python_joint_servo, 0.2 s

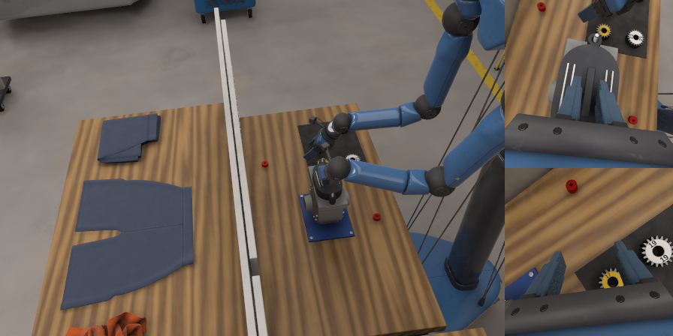R joints 6 1 86 -13 -54 -156, 550 -305 120, 52 -24 -82, -43 -90 -1, 73. L joints -15 18 83 37 -89 110, 532 -46 243, 1 -63 -78, -100 -1 0, 24. Torso joints 842. Base. Camera 832 1177 1582, -2 -70 -72, -99 10 -7
right.servo_j([0.102, 0.011, 1.498, -0.232, -0.937, -2.716])
right.gripper.move(0.073)
left.servo_j([-0.264, 0.318, 1.456, 0.650, -1.561, 1.913])
left.gripper.move(0.024)
torso.move(0.842)
base.move(0.000, 0.000, 0.000)

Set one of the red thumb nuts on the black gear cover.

right.servo_j([0.102, 0.010, 1.499, -0.232, -0.938, -2.715])
left.servo_j([-0.262, 0.317, 1.524, 0.651, -1.616, 1.952])
